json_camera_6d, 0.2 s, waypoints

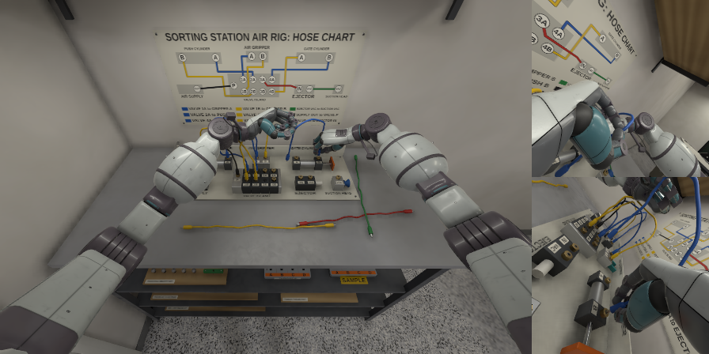R 243 -117 930, -21 31 93, -95 -27 -12, 0, tips 20 50 152, 34 74 155, 8 61 152. L 102 -159 712, 92 38 -9, -37 79 -49, 0, tips 24 -48 134, 28 -66 136, 9 -56 79. Base. Head 0 45. Camera 666, 0 -71 -71
{"right": {"position": [0.243, -0.117, 0.930], "rotation": [-0.218, 0.912, -0.348, -0.954, -0.274, -0.121], "gripper": 0.000, "thumb": [0.020, 0.050, 0.152], "index": [0.034, 0.074, 0.155], "middle": [0.008, 0.061, 0.152]}, "left": {"position": [0.102, -0.159, 0.712], "rotation": [0.112, -0.490, -0.865, -0.371, 0.786, -0.494], "gripper": 0.000, "thumb": [0.024, -0.048, 0.134], "index": [0.028, -0.066, 0.136], "middle": [0.009, -0.056, 0.079]}, "base": [0.000, 0.000, 0.000], "head": [-0.001, 0.785]}

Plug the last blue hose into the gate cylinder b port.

{"right": {"position": [0.243, -0.113, 0.934], "rotation": [-0.218, 0.911, -0.350, -0.954, -0.275, -0.120], "gripper": 0.000, "thumb": [0.024, 0.069, 0.144], "index": [0.031, 0.060, 0.150], "middle": [0.008, 0.058, 0.150]}, "left": {"position": [0.102, -0.158, 0.712], "rotation": [0.115, -0.493, -0.862, -0.368, 0.785, -0.498], "gripper": 0.000, "thumb": [0.028, -0.071, 0.120], "index": [0.033, -0.044, 0.120], "middle": [0.009, -0.055, 0.079]}, "base": [0.000, 0.000, 0.000], "head": [0.000, 0.785]}
